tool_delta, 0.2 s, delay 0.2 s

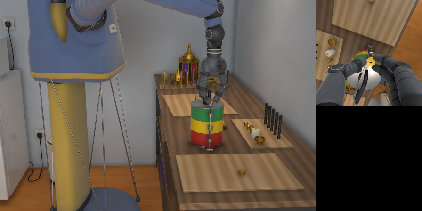R 224 444 1581, 0 100 0, -95 0 -32, 14, tips 0 -18 176, 15 20 177, -15 18 178. Base. Camera 677, 0 29 96, 100 0 0

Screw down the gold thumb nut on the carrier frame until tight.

R499502500500500526486t500513495i500493498m500489496 B500500500
